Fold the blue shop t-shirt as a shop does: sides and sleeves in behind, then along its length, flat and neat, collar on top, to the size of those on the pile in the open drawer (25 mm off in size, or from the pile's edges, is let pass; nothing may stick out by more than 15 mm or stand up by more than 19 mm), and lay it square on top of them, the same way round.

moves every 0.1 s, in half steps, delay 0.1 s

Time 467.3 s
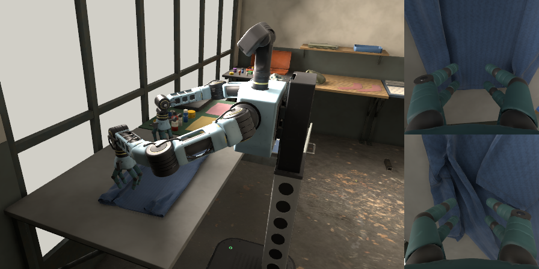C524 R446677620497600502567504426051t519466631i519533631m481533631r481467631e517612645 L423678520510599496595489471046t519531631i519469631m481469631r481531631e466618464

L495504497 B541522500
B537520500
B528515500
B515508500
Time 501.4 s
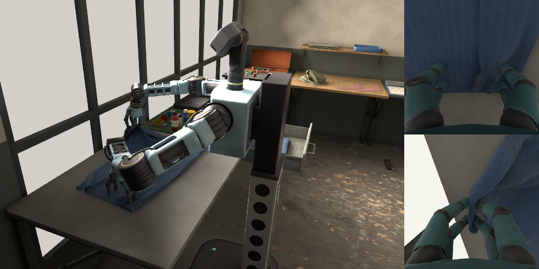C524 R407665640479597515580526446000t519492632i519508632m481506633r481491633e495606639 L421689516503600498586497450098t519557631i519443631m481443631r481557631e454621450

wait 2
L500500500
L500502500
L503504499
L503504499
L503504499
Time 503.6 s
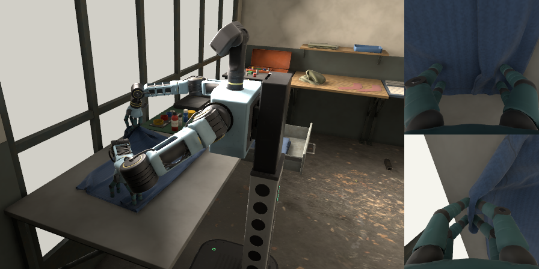C524 R407665640479597515580526446000t519492632i519508632m481506633r481491633e495606639 L426690514503600498588497453100t518557631i519441631m481442631r481557631e457621446

L532502488498492499500
L534502489500492500500i500504501
L532502488501494498500i500504501
L532502488499494497500t500500501i500504501
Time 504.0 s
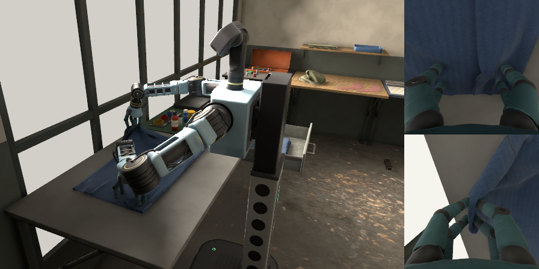C524 R407665640479597515580526446000t519492632i519508632m481506633r481491633e495606639 L431690513502600499590497457099t519558631i519442631m481443631r481557631e459620443

L531502490499494497500i500504501
L529502489498492499500
L528502490t500499500
L526502491498494499500m500501501
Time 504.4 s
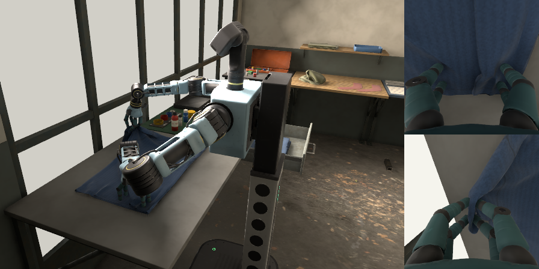C524 R407665640479597515580526446000t519492632i519508632m481506633r481491633e495606639 L435690511502600499592497460098t519557632i519443631m481443631r481557631e460619441

L524502492i500506501m500506501r500495501
L522502493499496497500t500496501i500511502m500512502r500488502
L519502493499496497500i500509501m500510501r500490501
Lt500498500i500506501m500506501r500495501
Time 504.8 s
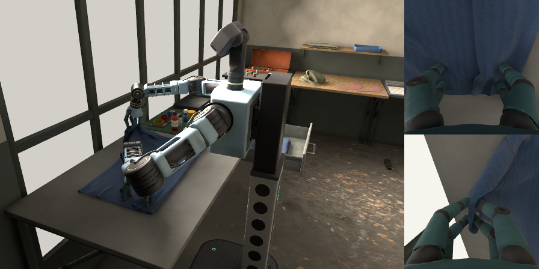C524 R407665640479597515580526446000t519492632i519508632m481506633r481491633e495606639 L438690510503600499593497462091t519554632i519447632m481449632r481551632e462619440

Li500503500m500502500r500499500
Li500501500
Lt500501499r500501499
Lm500501500
Li500501500
hold
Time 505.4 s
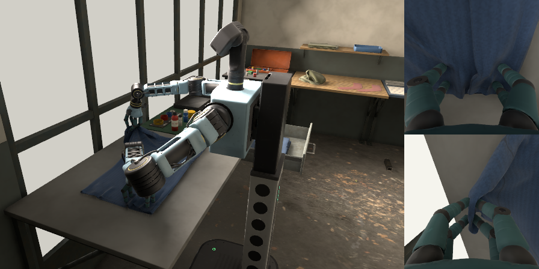C524 R407665640479597515580526446000t519492632i519508632m481506633r481491633e495606639 L439690510503600499593497463089t519553631i519448631m481449632r481549631e462619439

hold
Li500501500m500501500r500501500
Lt500502500i500498500m500498500r500504500
Lt500504500i500495500m500494500r500507500
Lt500504500i500494500m500493500r500508500
Lt500503500i500494500m500493500
Lm500495499
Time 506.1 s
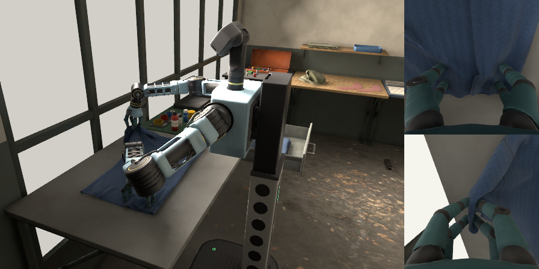C524 R407665640479597515580526446000t519492632i519508632m481506633r481491633e495606639 L440690509503600499593497463097t519557631i519444631m481444632r481556632e462619439

L500502500t500504499i500495499m500494499r500504499
Li500495499m500495499
L500498500t499503499
L500492500t499500500r500501500
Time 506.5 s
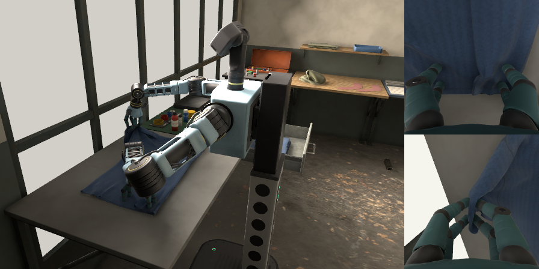C524 R407665640479597515580526446000t519492632i519508632m481506633r481491633e495606639 L439690509503600499593497463106t519561631i519439631m481438631r481559631e462619439

L499484502t500499500
L497478501i500500501
L496474502i500502500m500502500
L493474503
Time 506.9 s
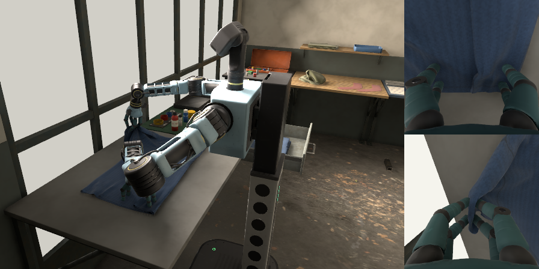C524 R407665640479597515580526446000t519492632i519508632m481506633r481491633e495606639 L439688509504600499593496463107t519560631i519437631m481437631r481560631e462618439

L491476503500498500500i500502500
L488480504
L484484506t500497501i500503501m500503501r500497501
L480486508t500493501i500509502m500510502r500491502
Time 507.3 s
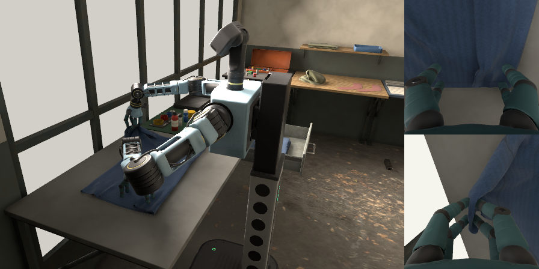C524 R407665640479597515580526446000t519492632i519508632m481506633r481491633e495606639 L437684510504600499593496464104t519560631i519440631m481440631r481560631e461617440

L473486511t500496500i500504500m500504500r500497500
L467486514501498503500t500491501i500514502m500514502r500487502
L459488518t500499500i500500499m500500499r500501499
L451488520t500498500i500501499m500501499r500498499
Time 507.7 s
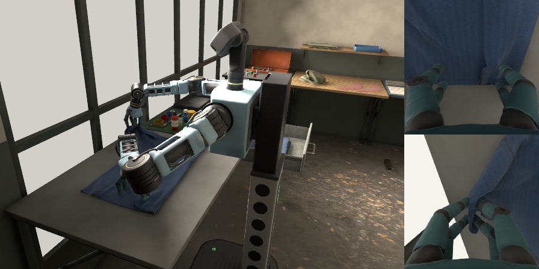C524 R407665640479597515580526446000t519492632i519508632m481506633r481491633e495606639 L433682512504600499593496465086t519552632i519449633m481450632r481551633e459618442

L447488522501500503500t500493500i500509500m500510500r500491500
L441490523501500503500t500499499i500500499m500500499r500500499
L440492525501500506500t500497499i500503499m500503499r500498499
L437492525t500496500i500505500m500505500r500495500
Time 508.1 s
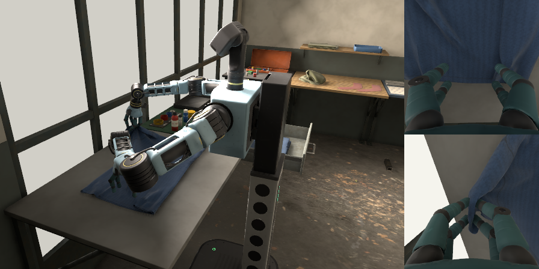C524 R407665640479597515580526446000t519492632i519508632m481506633r481491633e495606639 L424680515503600499594497465081t519549631i519452632m481452632r481549632e455619448

L437494525t500488501i500518500m500518500r500482500
L437494525501498503500t500497500i500503500m500503500r500496500
L437496525t500491499i500511499m500511499r500489499
L437498525t500500499i500497499m500497499r500502499
